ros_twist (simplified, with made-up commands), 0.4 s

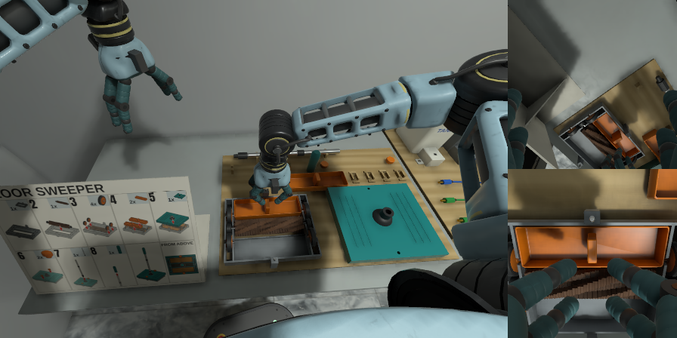R 400 -137 126, 0 0 -100, -18 -98 0, 24, tips 19 -20 131, 19 20 131, -19 20 131, -19 -20 131. L 558 98 340, 0 0 -100, 64 -77 0, 112, tips 19 66 131, 19 -66 131, -19 -66 131, -19 66 131. Base. Camera 127 -20 619, 59 -16 -79, -26 -97 0

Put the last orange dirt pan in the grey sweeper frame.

right_twist: {linear: {x: 0.000, y: 0.008, z: 0.001}, angular: {x: -0.01, y: 0.00, z: 0.00}}
right_gripper: {position: 0.024}
right_thumb: {thumb_x: 0.000, thumb_y: 0.000, thumb_z: 0.000}
right_index: {index_x: 0.000, index_y: 0.000, index_z: 0.000}
right_middle: {middle_x: 0.000, middle_y: 0.000, middle_z: 0.000}
right_ring: {ring_x: 0.000, ring_y: 0.000, ring_z: 0.000}
left_twist: {linear: {x: 0.001, y: 0.009, z: -0.001}, angular: {x: -0.01, y: 0.00, z: 0.00}}
left_gripper: {position: 0.112}
left_thumb: {thumb_x: 0.000, thumb_y: 0.000, thumb_z: 0.000}
left_index: {index_x: 0.000, index_y: 0.000, index_z: 0.000}
left_middle: {middle_x: 0.000, middle_y: 0.000, middle_z: 0.000}
left_ring: {ring_x: 0.000, ring_y: 0.000, ring_z: 0.000}
cmd_vel: {linear: {x: -0.009, y: -0.055}, angular: {z: 0.001}}
